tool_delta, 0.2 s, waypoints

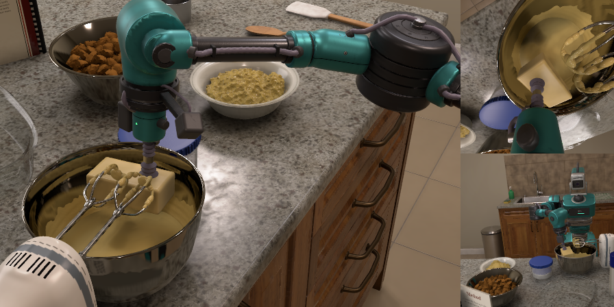R -108 491 631, -8 99 -14, -66 -16 -73, 0. Camera 603, -1 59 81, 100 1 0

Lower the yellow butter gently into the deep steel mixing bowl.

R503505545500500501500
